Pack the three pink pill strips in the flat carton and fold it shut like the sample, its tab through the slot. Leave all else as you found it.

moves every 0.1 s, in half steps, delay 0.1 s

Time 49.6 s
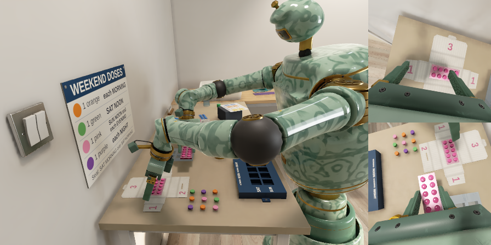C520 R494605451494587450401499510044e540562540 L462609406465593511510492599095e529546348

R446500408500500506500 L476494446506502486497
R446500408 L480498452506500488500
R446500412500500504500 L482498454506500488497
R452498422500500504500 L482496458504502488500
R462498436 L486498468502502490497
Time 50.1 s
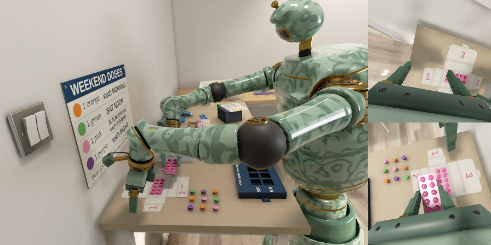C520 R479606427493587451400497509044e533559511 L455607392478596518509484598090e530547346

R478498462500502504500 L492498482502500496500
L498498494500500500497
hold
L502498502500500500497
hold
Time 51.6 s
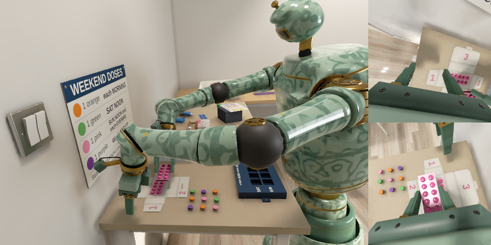C520 R475606421491587451401495510044e533557497 L454607389481596519509482598065e529548348

L502498502500500502497
hold
L502498500500500500497
hold
L500498500500500500497
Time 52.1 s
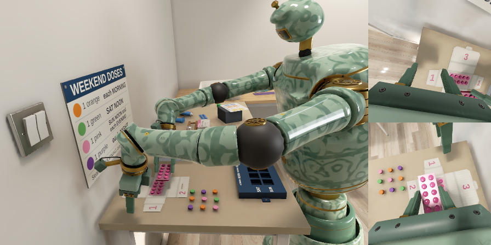C520 R475606421491587451401495510044e533557497 L454607389481596519509482598060e530548347

hold
L502498500500500500497
hold
L502500500500500500497
hold
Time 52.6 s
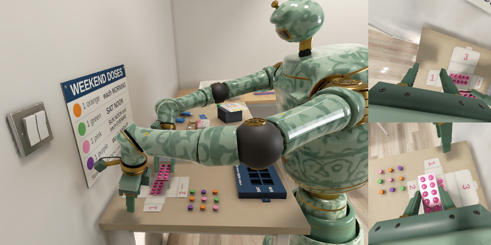C520 R475606421491587451401495510044e533557497 L454607389481596519509482598050e530548347

L500498500500500500497
hold
L502498500500500500497
hold
L502498500500500500497
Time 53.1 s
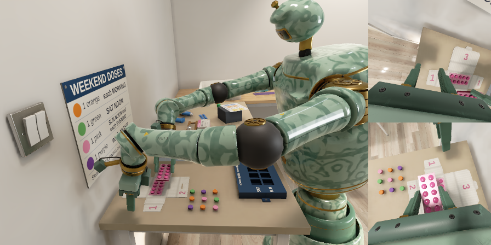C520 R475606421491587451401495510044e533557497 L454607389481596519509482598044e529548348

hold
L500498500500500500497
hold
L502500500500500500497
hold
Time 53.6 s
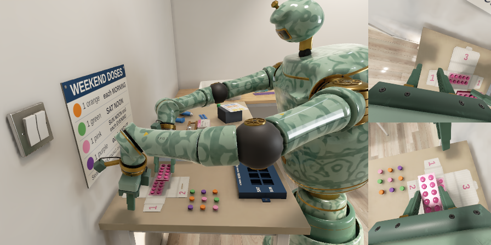C520 R475606421491587451401495510044e533557497 L454607389481596520509482598035e529548348

L500498500500500500497
hold
L502498502500500502497
hold
L502498500498500500497
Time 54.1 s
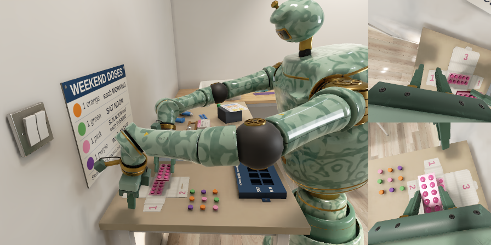C520 R475606421491587451401495510044e533557497 L454607389481596520509482598029e530548347

hold
L500498500500500500497
hold
L502500500500500500497
hold
